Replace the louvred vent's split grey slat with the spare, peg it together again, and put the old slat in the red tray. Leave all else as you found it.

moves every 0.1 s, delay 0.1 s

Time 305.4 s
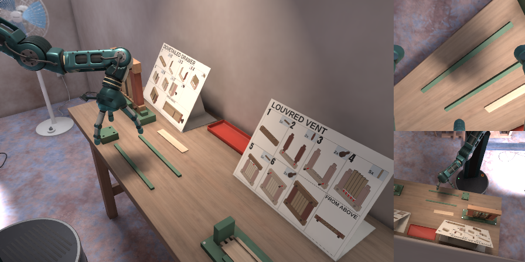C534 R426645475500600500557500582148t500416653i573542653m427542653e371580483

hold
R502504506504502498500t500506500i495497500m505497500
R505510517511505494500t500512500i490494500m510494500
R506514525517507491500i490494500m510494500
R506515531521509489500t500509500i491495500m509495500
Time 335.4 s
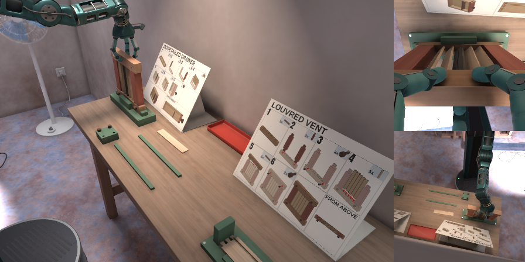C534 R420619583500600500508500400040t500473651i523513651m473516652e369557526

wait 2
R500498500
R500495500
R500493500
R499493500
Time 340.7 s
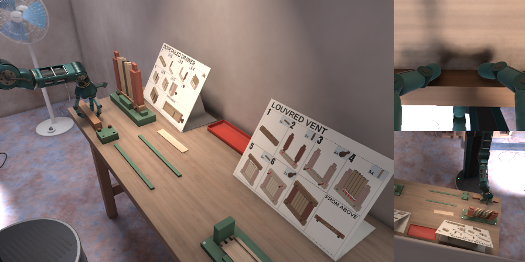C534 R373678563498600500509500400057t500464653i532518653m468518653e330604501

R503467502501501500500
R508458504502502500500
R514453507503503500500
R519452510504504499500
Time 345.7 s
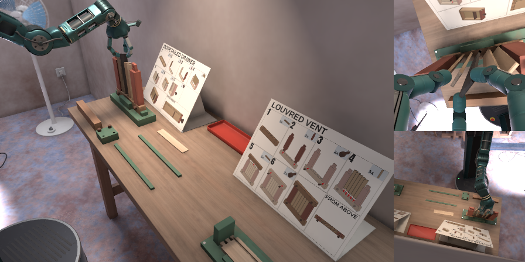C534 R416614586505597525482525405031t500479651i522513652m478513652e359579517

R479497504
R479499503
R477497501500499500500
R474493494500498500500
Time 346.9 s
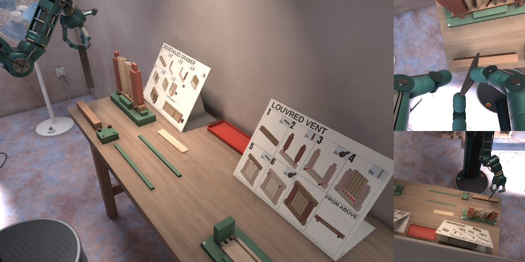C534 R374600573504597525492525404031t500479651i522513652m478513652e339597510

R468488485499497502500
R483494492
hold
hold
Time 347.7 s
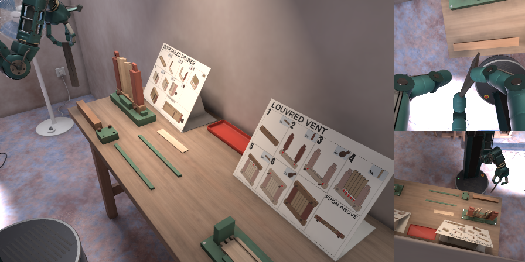C534 R363596568501597524495524403031t500479651i522513652m478513652e336598510

B499500491
B498500480
B497500468
R501500499 B496500457
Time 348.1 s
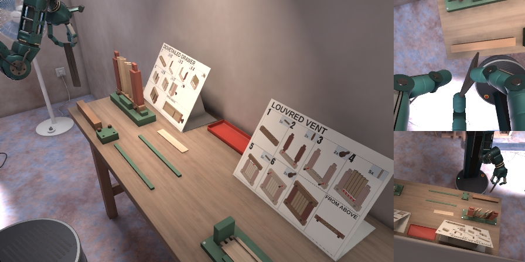C534 R366596565502597524491524403031t500479651i522513652m478513652e337598508

B495500447
B494500439
R500500499 B494500432
B493500426
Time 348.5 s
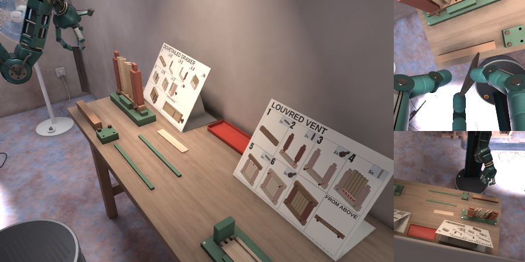C534 R381596550506597523476524406031t500479651i522513652m478513652e342598500

B493501421
R500499499 B492501419
B492501418
B492501419
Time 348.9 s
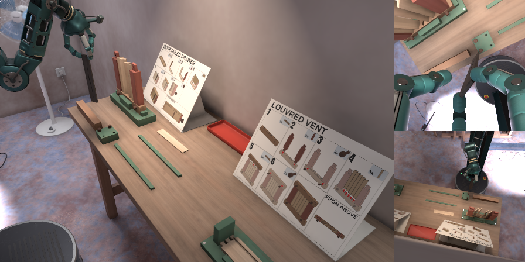C534 R397596525511597521455524414031t500479651i522513652m478513652e347598486

B493501421
B493501425
B494501430
B494501437
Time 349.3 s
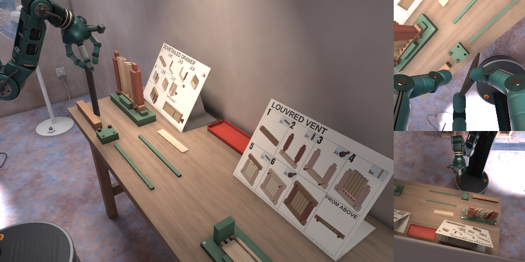C534 R407596498516597518437524426031t500479651i522513652m478513652e350598470

B495501446
R500500501 B496500455
B497500465
B498500476
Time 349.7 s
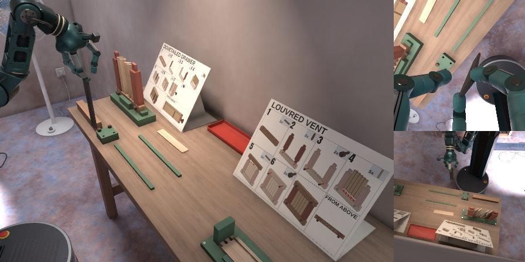C534 R410596479518597516426524437031t500479651i522513652m478513652e349598460

R500500501 B499500488
R500500502 B502500495
B509500496
B519500491
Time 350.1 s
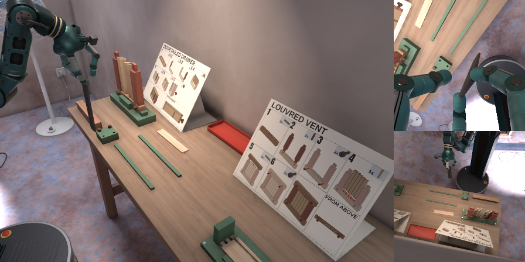C534 R410596475519597515424524439031t500479651i522513652m478513652e349598457

B529500485
B538500479
R504502499 B546499475
B553499471
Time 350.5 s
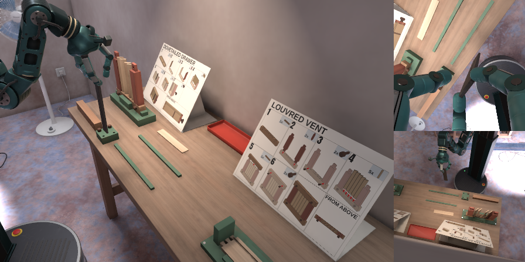C534 R424596472520597514422524442031t500479651i522513652m478513652e360598456

B559498469
B564498467
B568498465
B571498464
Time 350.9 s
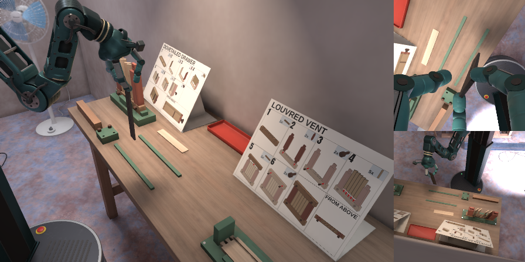C534 R450596460521597512417524450031t500479651i522513652m478513652e384598451

B573497463
B572497463
B570498465
B567498468
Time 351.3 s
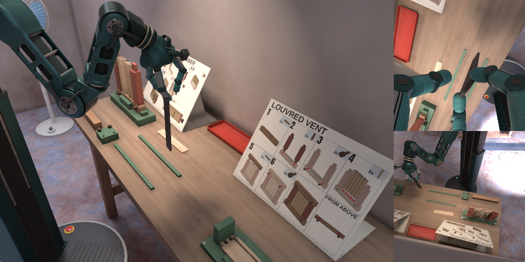C534 R480596444522597510412524459031t500479651i522513652m478513652e413598442

B563498468
B557498470
B551499475
B544499479
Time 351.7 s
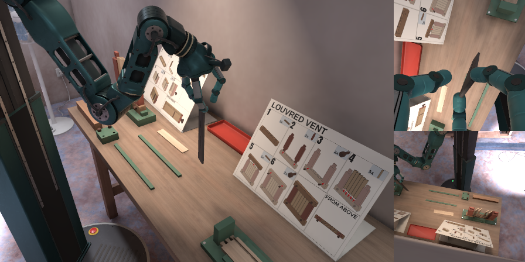C534 R504596429522597508408524468031t500479651i522513652m478513652e437598433

B535499482
R498499501 B526499486
B516500493
hold
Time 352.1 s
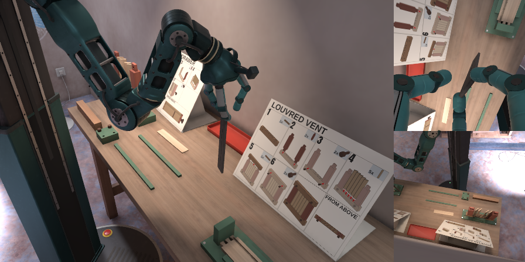C534 R517596419523597507407524472031t500479651i522513652m478513652e451598426

hold
hold
R497503512498493499500 B500500500
R499508522497486499500
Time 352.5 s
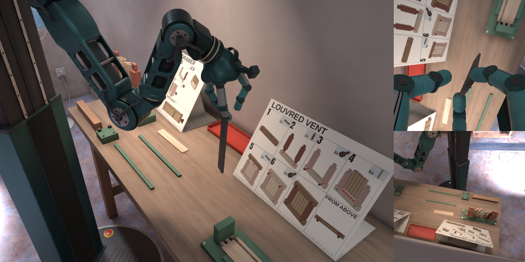C534 R516596420523597507407524471031t500479651i522513652m478513652e453598425

R499511529496482499500
R498511530496481499500
R495510531496481499500
R494509530496482499500
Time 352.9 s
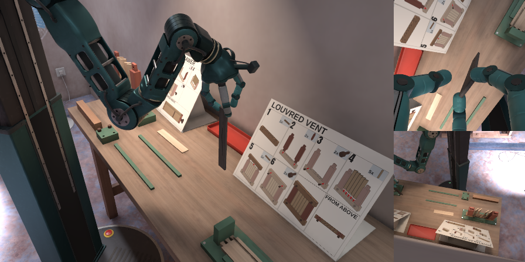C534 R516600432523597507418523447031t500479651i522513652m478513652e450601430

R495510530497482499500
R496511529497481499500
R496511529497481499500
R496510529496481499500
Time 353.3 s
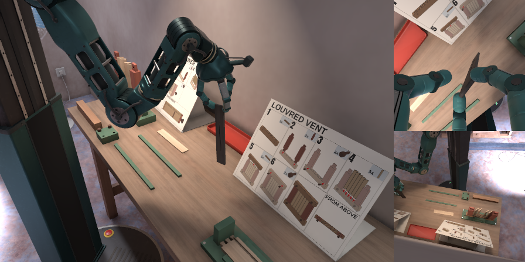C534 R514605444522597507436520426031t500479651i522513652m478513652e448602435

R495510529497481499500
R495510529497482499500
R495511528497482499500
R495511529497481499500
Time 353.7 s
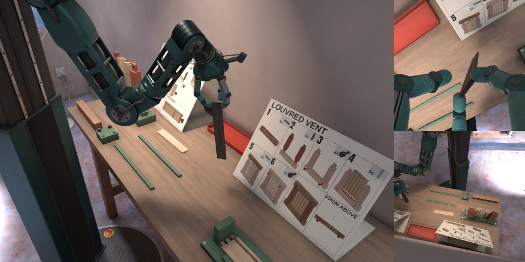C534 R512609456522597508458517411031t500479651i522513652m478513652e447603439

R495510530498481500500
R494510530499481500500
R496510530500481500500
R498511529500481499500
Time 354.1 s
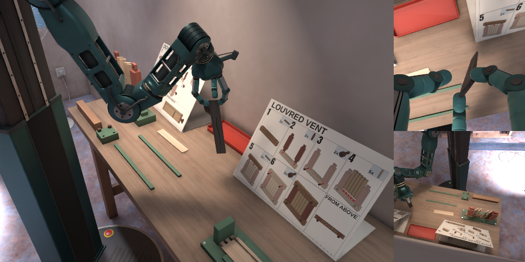C534 R509614469520597511485514402031t500479651i522513652m478513652e446604443

R504511527500481499500
R509512525500481498500
R516511524501481498500
R522511522501481497500
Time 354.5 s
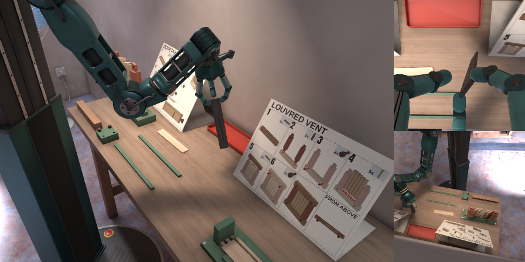C534 R512618480518597516513514402031t500479651i522513652m478513652e449602447

R528511521502482496500
R531511520502482495500
R533511520502482494500
R534511519503483494500
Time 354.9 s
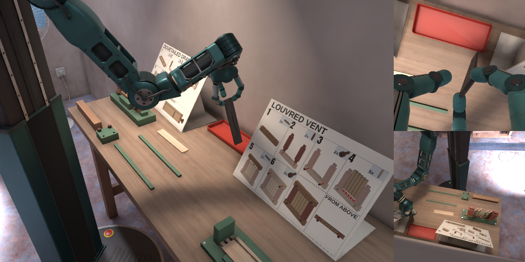C534 R524623489518596522539514409031t500479651i522513652m478513652e459597450

R532510517503484494500
R527508514503487494500
R516504508502492496500
hold
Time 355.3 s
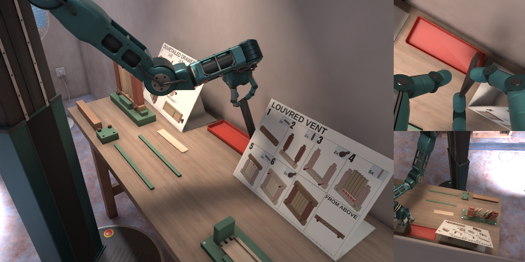C534 R536627496520593530558514420031t500479651i522513652m478513652e470587453

hold
hold
hold
hold
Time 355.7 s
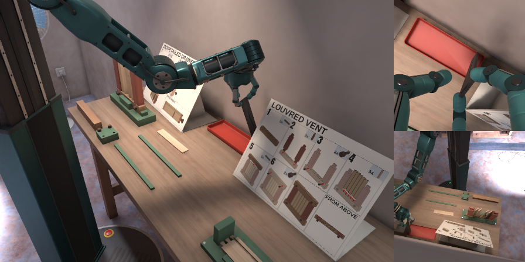C534 R537627496520593531559513421031t500479651i522513652m478513652e471586453

R501501500
hold
R501500500
hold
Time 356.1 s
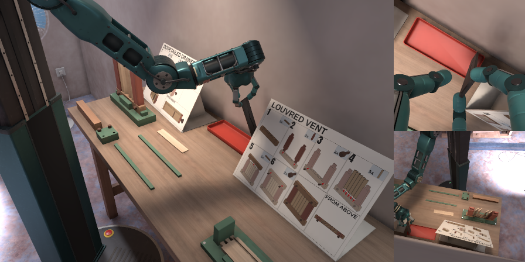C534 R537627496520593531559513421031t500479651i522513652m478513652e471586453

hold
hold
hold
R499499492500501500500
R499498485500501501500
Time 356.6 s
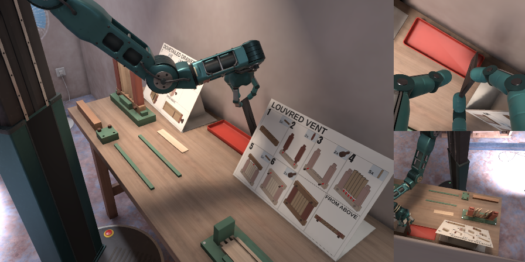C534 R537627496520593531559513421031t500479651i522513652m478513652e472586453

R497498483498501503500
R496500485496500504500
R497508491497500503500
R499517497
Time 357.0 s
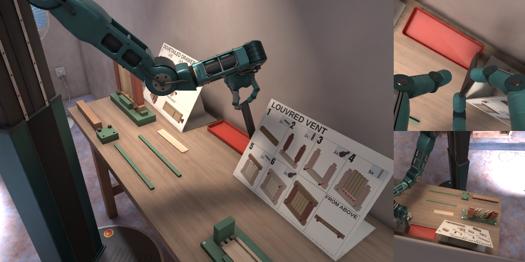C534 R536627490517595528558513420031t500479651i522513652m478513652e472586451

R499519500
R500517500
R500513500
R498511502
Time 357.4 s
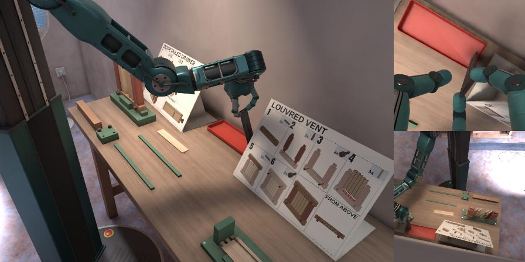C534 R536635489516595527558513419031t500479651i522513652m478513652e471587450

R490509512500500498500
R481509524499501497500
R475512534499501496500
R474517538499501495500
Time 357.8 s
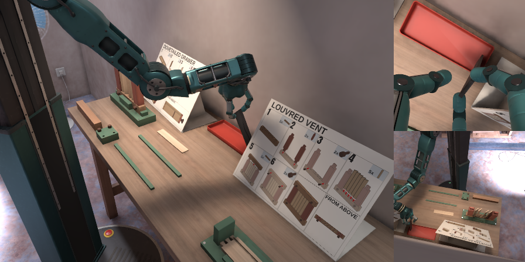C534 R531639496519595526557511419031t500479651i522513652m478513652e467591453

R476523539499501494500
R480527537500501494500
R484532536500501495500
R488535534500502495500
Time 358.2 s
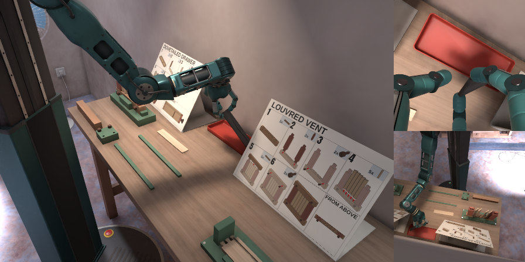C534 R522649512527593525557505418031t500479651i522513652m478513652e455597458

R493536531500502494500
R496536528500501495500
R500532522500501496500
R503527516500501496500
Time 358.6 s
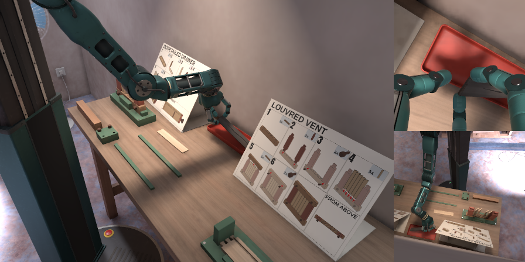C534 R519664525534591523555500417031t500479651i522513652m478513652e453597464

R504521511500501497500
R504515508
R502508504500500499500
R500503501
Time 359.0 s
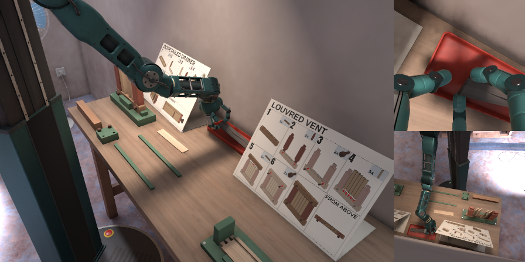C534 R520672529537590522554498416031t500479651i522513652m478513652e457593470

hold
hold
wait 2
Ri494497498m506497498
Rt500497501i497498499m503498499
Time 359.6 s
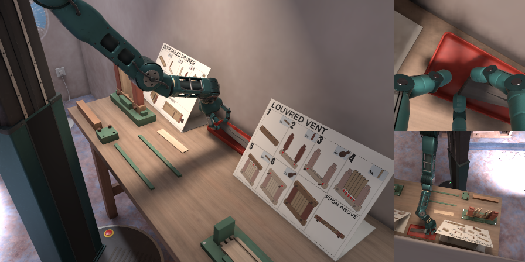C534 R520673529538590522554498416031t500479651i522513652m478513652e457592470

Rt500493502i501501500m499501500
Rt500492502i503502501m497501501
Rm498501500
Ri502501500m498501500
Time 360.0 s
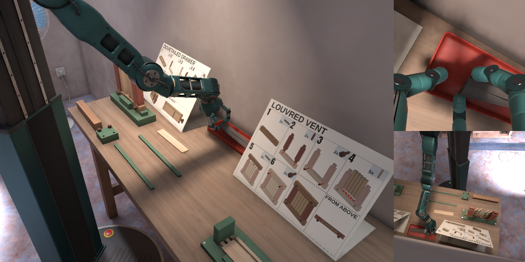C534 R520673529538590522554498416039t500473652i524514652m476514653e457592470

R499497500
R496491498
R494485496m501500500
R492481495
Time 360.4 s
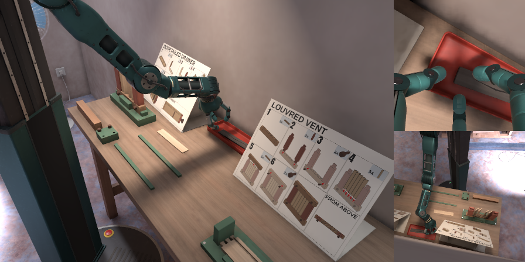C534 R519670529537590522554498416042t500471653i525515652m474515652e456594469

R493483495
R496490497
hold
hold
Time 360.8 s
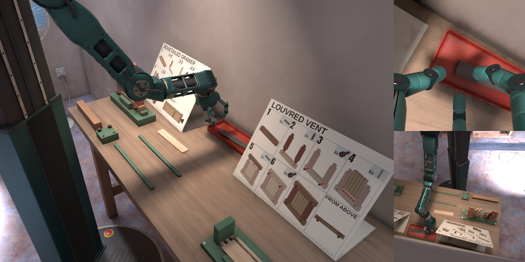C534 R517664527538590522554498416041t500471653i525515652m475514652e450598466

R500501501
R498496499
R494487495500501500500
R491485486500505502500
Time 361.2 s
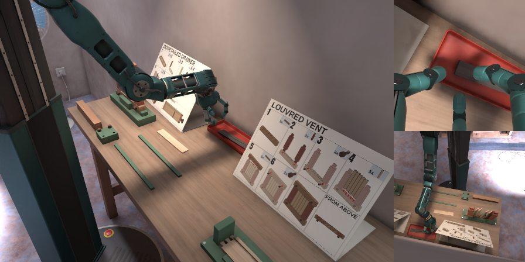C534 R517663527538590522554498416041t500471653i525515652m475514652e450598466

R489493476500512506500
R485503472500518509500
R480507476500521510500
R477507480499522510500
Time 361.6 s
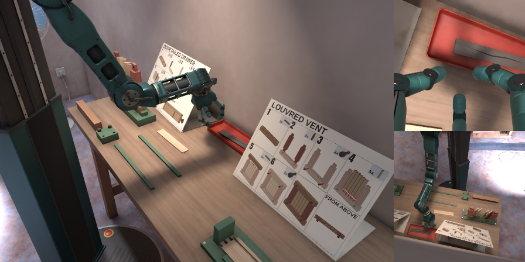C534 R511661517533593516537502407041t500471653i525515652m475514652e443603460

R476506481499522510500
R481505484499517508500
R490503491500509504500
R498501498500503501500
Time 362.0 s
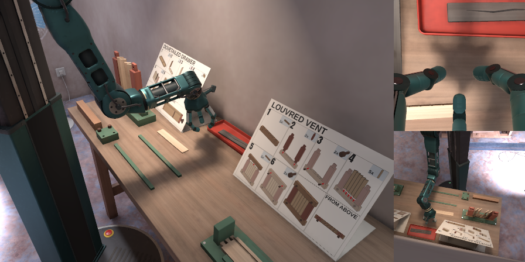C534 R502664510524597507511505401041t500471653i525515652m475514652e434607455

hold
hold
Rt500498501i501501501m498501501
Rt500486504i512507504m487507504
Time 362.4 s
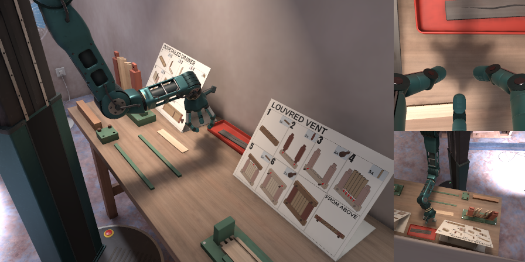C534 R502664510523597507509505401041t500471653i525515652m475514652e433607455

Rt500469504i529517504m470517504
Rt500452500i541523500m459524500
Rt500458496i537521496m463521496
Rt500475495
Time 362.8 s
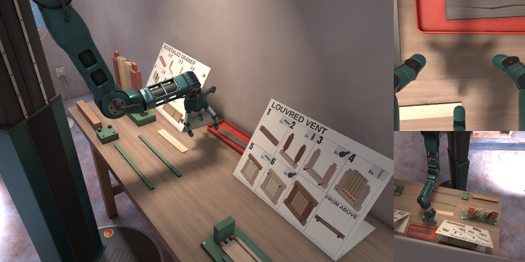C534 R502664510523597507510505401116t500433657i557533657m443533657e433607455

Rt500490497
hold
hold
R490502491500508505500t500503500i498499500m501499500
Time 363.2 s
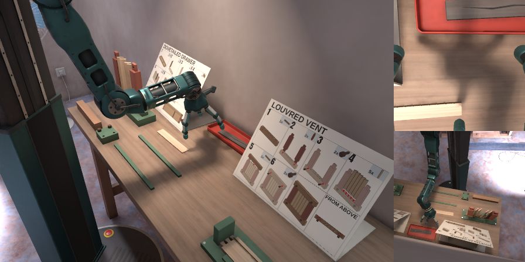C534 R502664510523597507510505401148t500415652i573542652m427542652e433607455

R482504484500515508500t500516500i493496500m506496500
R485503487500512506500t500513500i489494500m510494500
R494501495500505502500t500510500i490494500m510494500
Rt500505500i490494500m510494500
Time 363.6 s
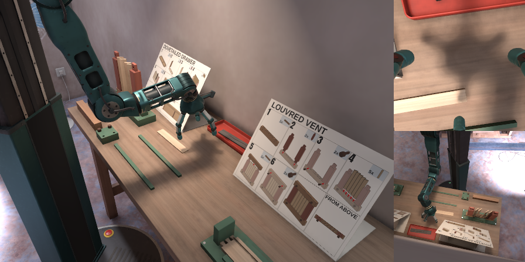C534 R496665505517599504495505400130t500429653i564537653m435537653e429608452

Rt500504500i490494500m510494500
Rt500504500i490494500m510494500
Rt500505500i490494500m510494500
R498499498500501501500t500507500i490494500m510494500
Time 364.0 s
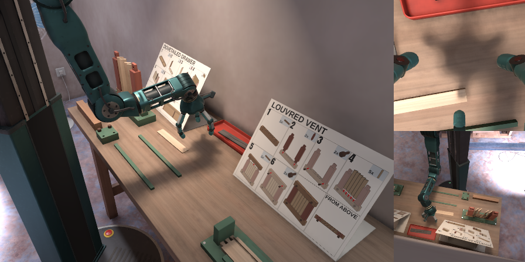C534 R497665505517599504494505400108t500434653i552530653m447531653e429608452

R492498491500507504500t500508500i490494500m510494500
R486498484499514507500t500508500i490494499m510494500
R482497479499519509500t500508499i490494494m510494495
R480498477499520510500t500509500i490494490m510494491
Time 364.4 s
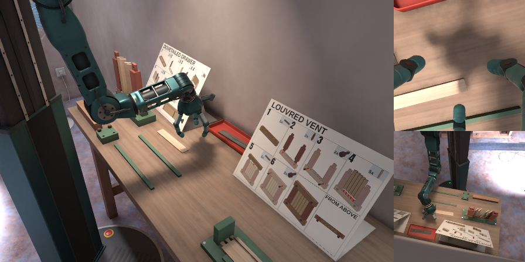C534 R492665501510599502481503402084t500443653i541523652m459524653e427609451

R483505480499517508500t500508500i489494486m510494487
R488512486499512505500t500511496i496498493
R494510493500506503500t500512491i496498493m503498493
R498504498500502501500t500512489i498499497m503498496
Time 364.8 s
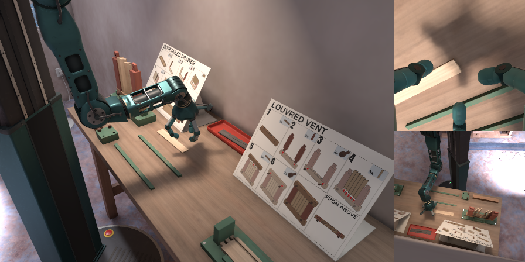C534 R486667493500600500460500409058t500456651i530517640m471517640e421610447

Rt500511489i500500499m500500499
Rt500510496i493496496m507496495
Rt500498502i499500499m501500499
Rt500499499
